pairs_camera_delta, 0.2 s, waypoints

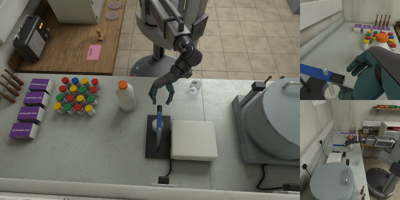R 49 7 795, -2 91 42, -100 -5 6, 42, tips 15 19 122, 21 76 123, 4 76 123, -13 77 120, -27 78 107. Camera 887, -2 -47 -88

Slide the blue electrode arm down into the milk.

position x=+2 y=-34 z=+5 rotation rx=+0.1 ry=+0.0 rz=+0.1 grip=+6 thumb thumb_x=+0 thumb_y=-2 thumb_z=+0 index index_x=+0 index_y=+2 index_z=+0 middle middle_x=+0 middle_y=+2 middle_z=+0 ring ring_x=+0 ring_y=+1 ring_z=+0 little little_x=+0 little_y=+2 little_z=+0
